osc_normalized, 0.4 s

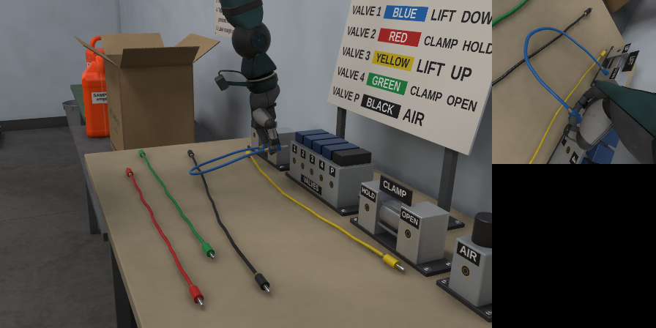R 593 4 88, 16 -58 -80, 25 80 -54, 0, tips 18 37 105, 18 59 107, 6 45 63. Base. Camera 187 -928 406, 32 89 -32, 94 -34 1

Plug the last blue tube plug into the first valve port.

[0.140, 0.212, -0.224, -0.075, 0.120, 0.328, 1.00, 0.000, 0.000, 0.000, 0.000, 0.000, 0.000, 0.000, 0.000, 0.000, 0.000, 0.000, 0.000]
